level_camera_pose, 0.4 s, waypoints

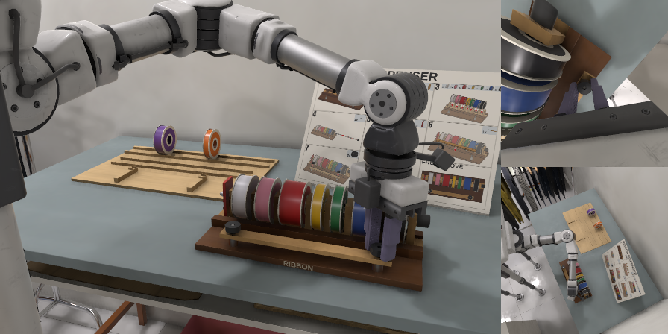R 190 329 561, 0 100 1, 42 1 -91, 25. Base. Camera 383, -1 33 94, 100 2 0
R548582390500600501542501409025 B500500500

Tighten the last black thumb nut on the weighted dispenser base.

R547582390500600501457501410020 B499500500
